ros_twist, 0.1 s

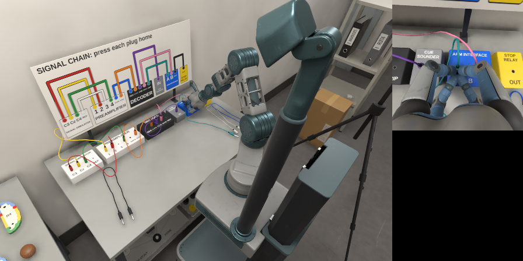R 626 -244 64, 66 -1 -75, -52 -73 -44, 5, tips 0 -16 154, 15 0 155, 0 8 151, -9 0 152. Base. Camera -173 575 965, 48 -54 -70, -71 -70 6

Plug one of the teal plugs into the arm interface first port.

twist: {linear: {x: 0.004, y: -0.003, z: 0.041}, angular: {x: -0.02, y: -0.04, z: 0.00}}
gripper: {position: 0.000}
thumb: {thumb_x: 0.000, thumb_y: -0.125, thumb_z: 0.065}
index: {index_x: 0.175, index_y: 0.000, index_z: 0.115}
middle: {middle_x: 0.000, middle_y: 0.170, middle_z: 0.110}
ring: {ring_x: -0.170, ring_y: 0.000, ring_z: 0.110}
cmd_vel: {linear: {x: 0.000, y: 0.000}, angular: {z: 0.00}}
